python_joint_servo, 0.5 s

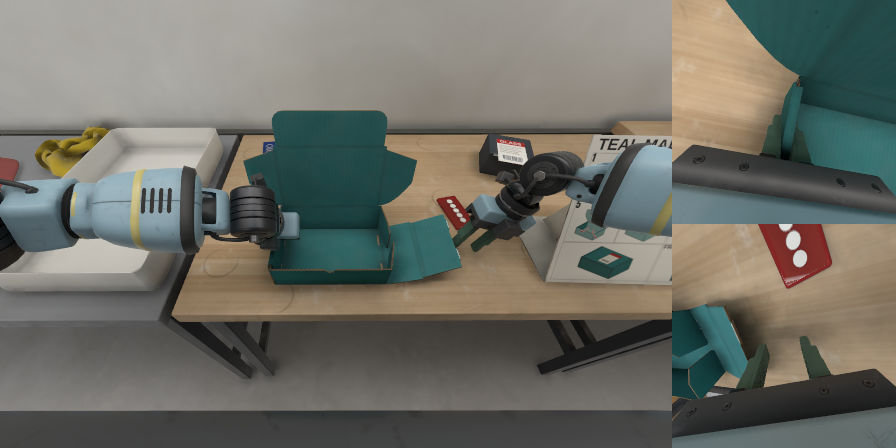R joints 118 54 -113 91 -72 60 -151, 529 -293 841, 0 31 -95, 0 -95 -31, 44. L joints 110 32 -106 105 -130 68 -95, 560 128 834, 48 0 -88, 1 -100 0, 9. Torso joints 415. Base. Head 0 50. Camera 186 0 1317, 64 0 -77, 0 -100 0
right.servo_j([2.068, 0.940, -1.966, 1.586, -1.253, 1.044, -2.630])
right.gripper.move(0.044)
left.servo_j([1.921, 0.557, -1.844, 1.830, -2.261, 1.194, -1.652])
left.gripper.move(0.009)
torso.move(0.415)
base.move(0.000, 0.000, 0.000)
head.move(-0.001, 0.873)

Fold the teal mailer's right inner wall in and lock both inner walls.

right.servo_j([2.036, 0.944, -1.915, 1.600, -1.184, 1.013, -2.654])
right.gripper.move(0.047)
left.servo_j([1.920, 0.556, -1.845, 1.827, -2.262, 1.192, -1.652])
left.gripper.move(0.006)
